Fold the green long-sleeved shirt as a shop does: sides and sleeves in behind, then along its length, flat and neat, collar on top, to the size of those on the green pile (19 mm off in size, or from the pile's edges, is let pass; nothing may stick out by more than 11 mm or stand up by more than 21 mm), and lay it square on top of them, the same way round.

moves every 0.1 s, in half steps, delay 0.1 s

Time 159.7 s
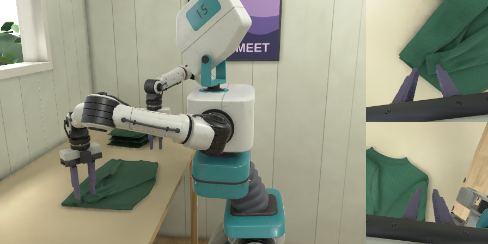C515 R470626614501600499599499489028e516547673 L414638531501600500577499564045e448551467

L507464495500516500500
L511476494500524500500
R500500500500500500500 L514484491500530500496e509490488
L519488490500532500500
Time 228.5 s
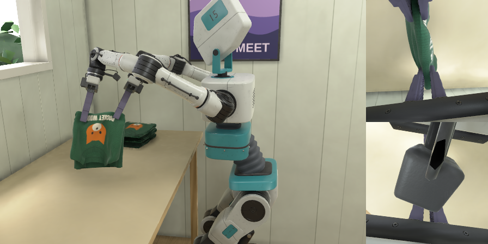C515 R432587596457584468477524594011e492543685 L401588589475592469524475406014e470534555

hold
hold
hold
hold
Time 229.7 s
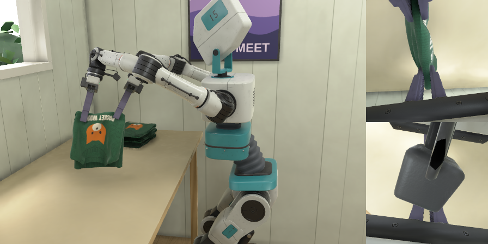C515 R432587596457584468478524594011e492543685 L401588589475592469524475406014e470534555

hold
hold
hold
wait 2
B500500495
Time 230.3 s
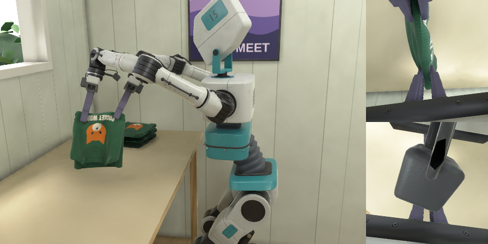C515 R432587596457584468478524594011e492543685 L401588589475592469524475406014e470534555

B500500484
B500500470
R499500504 L499498504 B500500457
B500500446
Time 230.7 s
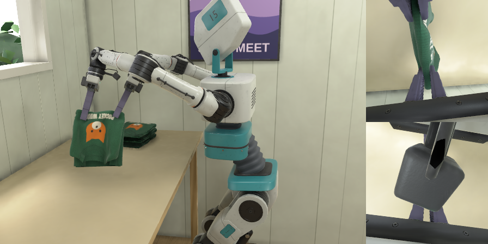C515 R430587604455584471484524596011e495543688 L399588599473592471517475405014e466534560

B500500438
R502498502 L500500502 B500500432
L500500502500502502500 B500500429
L502500502 B500500428
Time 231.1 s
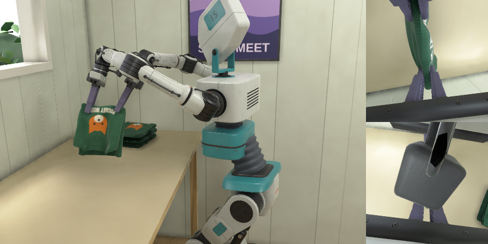C515 R427587631450584480503524597011e507543700 L396588632468592477498475403014e455534579

B500500430
B500500434
B500500441
B500500451
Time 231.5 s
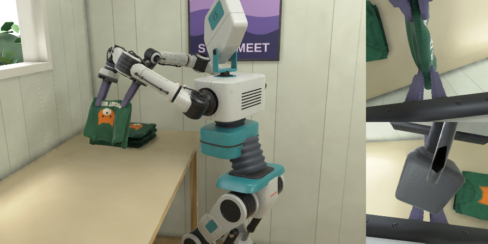C515 R430587657447584490521525595011e523543710 L399588664463591484480475405014e446534603

R500500498 L498500498 B500500462
B500500474
R498500498 L498500498 B500500488
R499500496 L499498496
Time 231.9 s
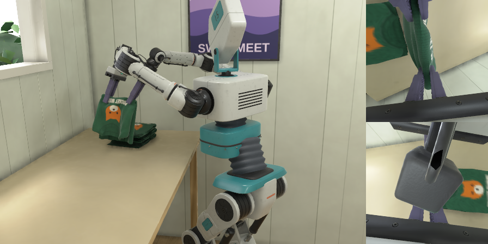C515 R434587672446584496532525591011e534543714 L405588683461591488468475409014e444534617

hold
L500500500500500498500
hold
hold
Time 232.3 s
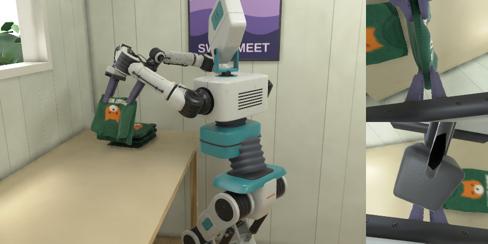C515 R434587672446584497533524591011e534543714 L405588683462592489468476408014e444534617

hold
hold
hold
hold
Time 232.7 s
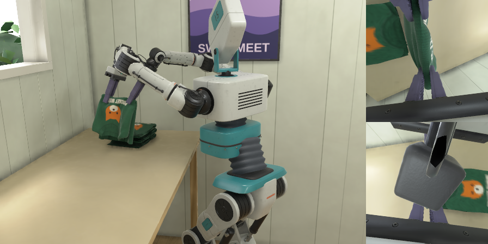C515 R434587672446584497533524591011e534543714 L405588683462592489468475409014e444534617

hold
hold
hold
hold
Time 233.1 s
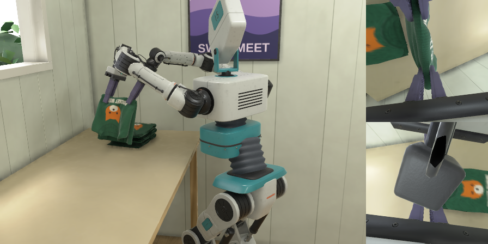C515 R434587672446584497533524591011e534543714 L405588683462592489468475409014e444534617

hold
hold
hold
hold
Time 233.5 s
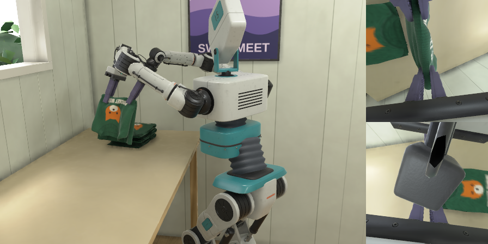C515 R434587672446584497533524591011e534543714 L405588683462592489468475409014e444534617

hold
hold
hold
hold
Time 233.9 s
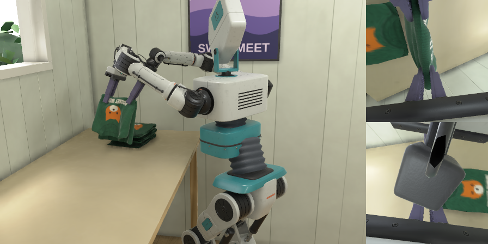C515 R434587672446584497533524591011e534543714 L405588683462592489468475409014e444534617

hold
hold
hold
hold
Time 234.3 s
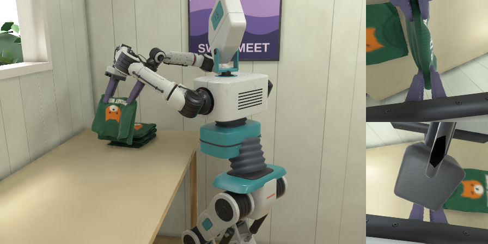C515 R434587672446584497533524591011e534543714 L405588683462592489468475409014e444534617

hold
hold
R505504505 L505504505
R512508511 L510508508
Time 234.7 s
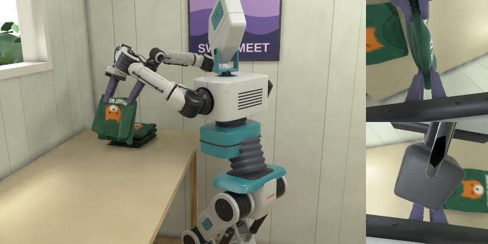C515 R435587672446584497533524591011e534543714 L405588683462592489468475409014e444534617

R514508513 L514508511
R514508513 L514508513
R511508515 L512508513
R511508515 L509508514
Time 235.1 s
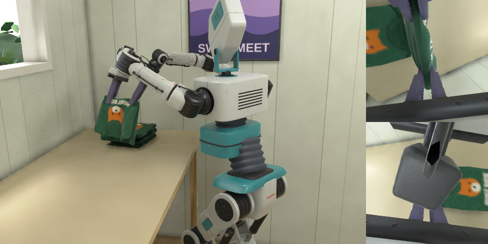C515 R437589675446584497533525591011e536544718 L407590686462592489468475409014e444534619

R511506515500500500500 L509506514502500500500
R509506516 L509506516
R508506518502500498500 L509508516
R508506518 L506508518
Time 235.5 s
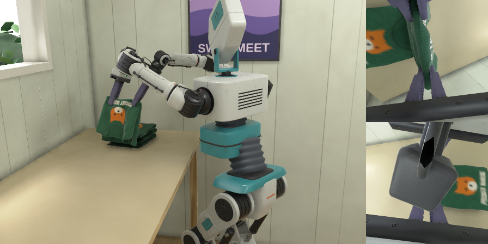C515 R439591679446584497532524592011e538544722 L410591689462592489468476408014e445535622

R508506518500500498500 L506506520502500500500
R510506521500500498500 L508504522
R510506521502500498500 L508504522502502498500
R508504522502500498500 L506506522502502498500
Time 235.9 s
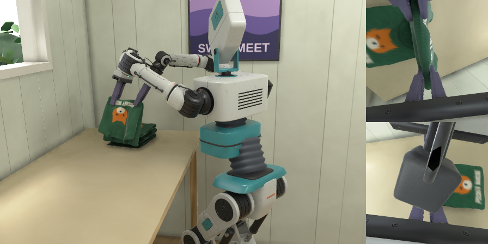C515 R441592683447585497532523592011e540545725 L411593694462592490468477408014e446536626

R508504522 L506506522
R508506522500500498500 L508506522502500500500
R508506522502500498500 L508506522
R508506522 L506506522502502500500e509500516
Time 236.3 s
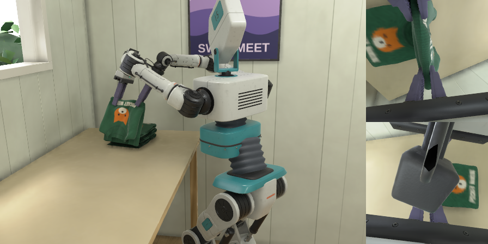C515 R443593688448585498532522592011e542546728 L413594699463592491468478408014e447537630

R508508522502502498500 L506508522504502499500e506500518
R509508522 L507506524e507502516
R510508521502500498500 L508508522
R508508522 L506508522502500500500
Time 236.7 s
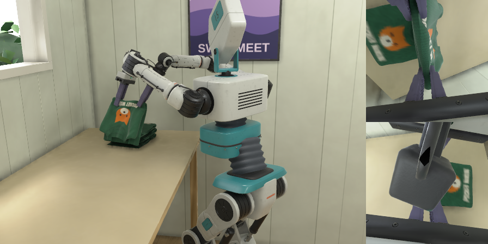C515 R445595693448586500532520593011e544547730 L414596704463593493468480408014e448538634

R508510522 L506510522
R508510522502502498500 L506510522502500500500
R508510522 L507510524502502500500
R508510522 L506510522504502499500
